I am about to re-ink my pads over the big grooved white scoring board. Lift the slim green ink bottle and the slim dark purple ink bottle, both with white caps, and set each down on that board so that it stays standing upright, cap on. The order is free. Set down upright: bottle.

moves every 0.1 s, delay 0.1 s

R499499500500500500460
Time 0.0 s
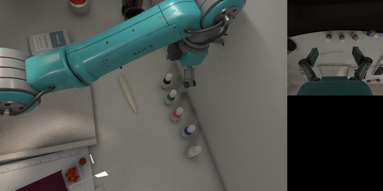C564 R536607318500600500526500403096

R497500500501500498460
R495501500502500494460
R491504500503499489500
R489506501504499486460
R487507502505499484460
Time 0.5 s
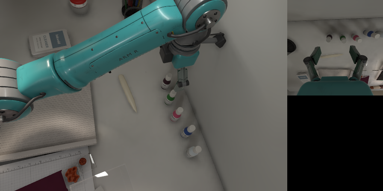C564 R533609319515599504527500404065

R486507502505499483476
R486508502505500482500
R486508502505500482500
R486507502506499483500
R486506502506499483500
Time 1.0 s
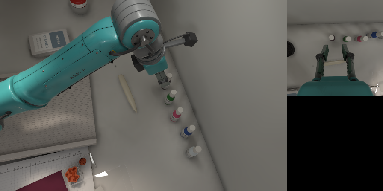C564 R525614320546588513528500404041

R487506501505499483500
R488506501505499484500
R490505501504499487500
R492503501503500491500
R495501500502500495500
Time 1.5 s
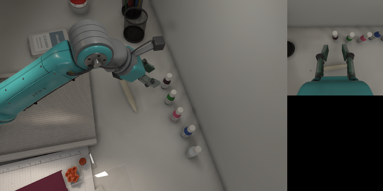C564 R520617321566572520529500404041

hold
hold
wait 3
R499498499
hold
R499498500
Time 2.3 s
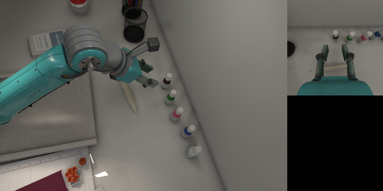C564 R519617321567571521529500404041

R499498500
hold
R501500500
R507506501
R514513503
R520520505
R524524506
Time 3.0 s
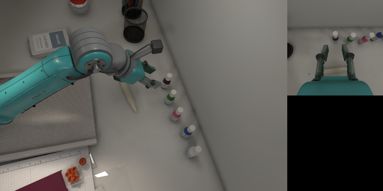C564 R524622322567571521529500404041

R522522506
R517516505
R511512504
R508508503
R504504501
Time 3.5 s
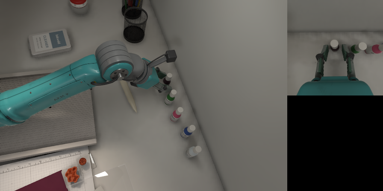C564 R534632325567571521529500404041

hold
hold
R499498500500500500479
hold
hold
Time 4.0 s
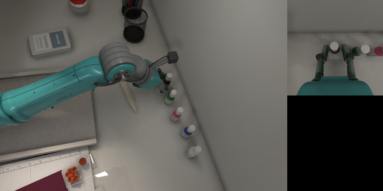C564 R535633325567571521529500404040

hold
hold
hold
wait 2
R494488498
R488476496
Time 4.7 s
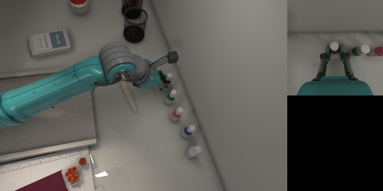C564 R534631325567571521529500404024

R479467495
R470463494
R460470493
R452481494
R448491496
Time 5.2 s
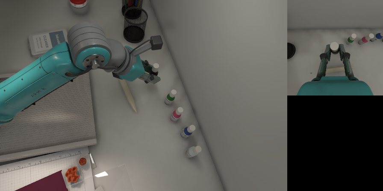C564 R515616322568571521529500404024

R446497497
R445500496
R445501496
R445501496
R445502497
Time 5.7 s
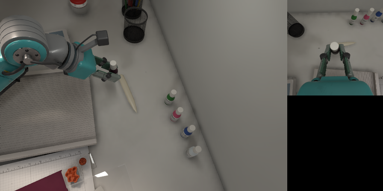C564 R486616321568571521529500404024

R445502497500500500500
R446503497
R453511497
R462518497
R476520498
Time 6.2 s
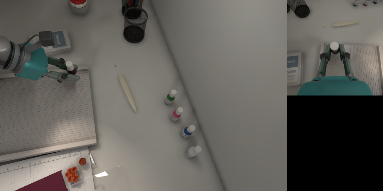C564 R460621320568571520529500404024

R489518499
R497510500
R499503500
hold
hold
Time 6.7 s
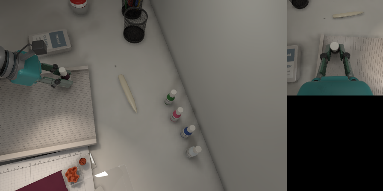C564 R457626320568571521529500404024

R499502499
R499506499
R499506500
R500505500
R499504500
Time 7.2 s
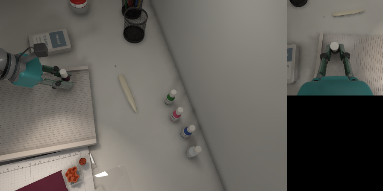C564 R457629320568571521529500404024

R499502500
hold
hold
R499499499500500500517
hold
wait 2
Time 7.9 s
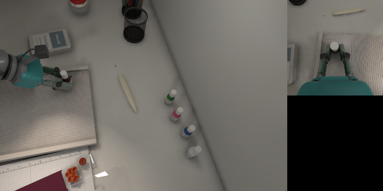C564 R457630320567571521529500404028

hold
hold
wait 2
R498488499
R497475499
R497463498
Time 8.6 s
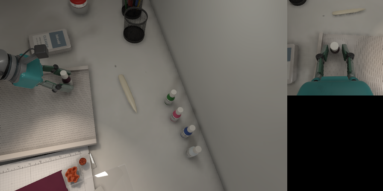C564 R457626319567571521529500404041

R500457497
R516462494
R533473492
R544487491
R549496491500499500500
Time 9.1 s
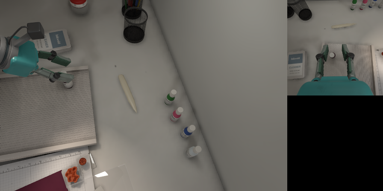C564 R466609316567571521530500404041

R550500491
R550502491
R550504491500500499500
R550505491
R549507491
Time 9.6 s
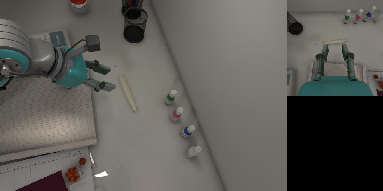C564 R494610311567571522531500405041

R548509491
R545511492
R540511493500499499500
R530508495
R519506497
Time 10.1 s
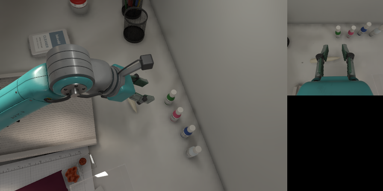C564 R519616306567571523532500405041

R508503498
hold
R499499500
hold
hold
hold
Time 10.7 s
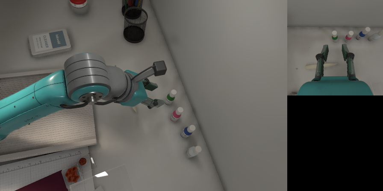C564 R522617305567570522532500405041

R506506502
R513514505
R519520507
R522524508
R521522508
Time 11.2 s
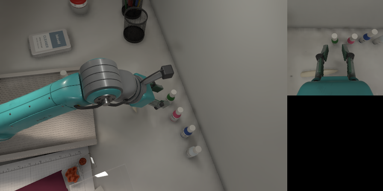C564 R530626308567571522532500405041

R516517506
R512512504
R509509503
R504505502
hold
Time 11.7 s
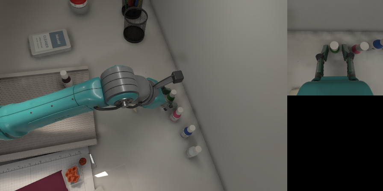C564 R537633311567571522532500405041

hold
R499498499500500500478
hold
hold
hold
hold
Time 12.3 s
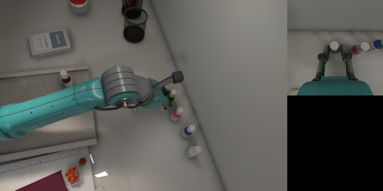C564 R537633311567571522532500405024

hold
hold
hold
R495488498
R489477496
R480468494
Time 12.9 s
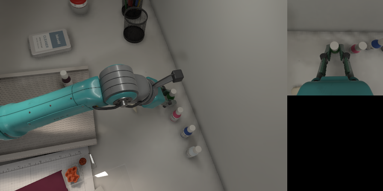C564 R535628310567570522532500405024

R471464492
R462470490
R455480489
R450490489
R448497489
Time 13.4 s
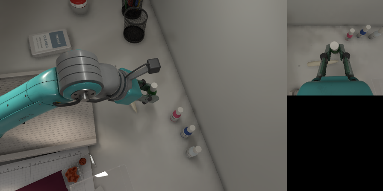C564 R513615305567570522532500405024

R447500489
R447501490
R447502490
R447502489
R447502489
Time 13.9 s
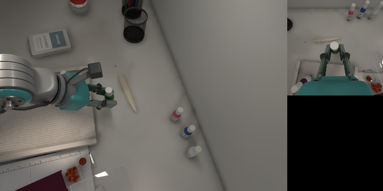C564 R484616300567570522532500405024

R449504490
R455511491
R464518493
R478520495
R491517497
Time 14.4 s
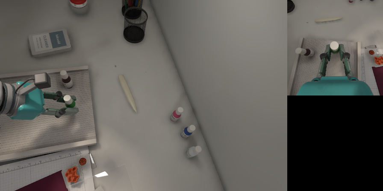C564 R464623296567570522532500405024

R497510499
hold
hold
hold
R499503500
R499507500
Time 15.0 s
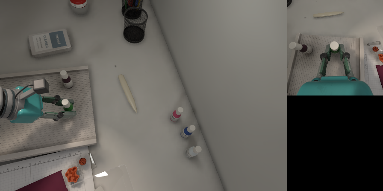C564 R463627296567571522532500405024

R499507500
R499505499
R499503499
R500502500
R500501500
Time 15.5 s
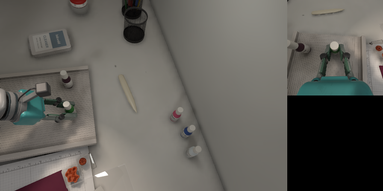C564 R463630296567571522532500405024

hold
hold
R499500499500500500517
hold
hold
R499500500
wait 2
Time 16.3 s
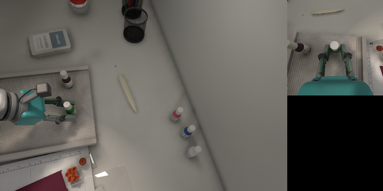C564 R463630296567570523532500405041

hold
hold
R500494500
R501485500
R503474501
R504464501
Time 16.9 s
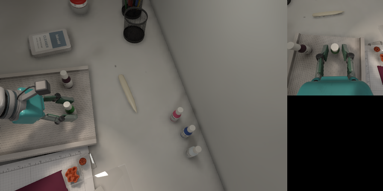C564 R464624296567570523532500405041

R505460502
R505461502
R504468501
R503477501
R501486501
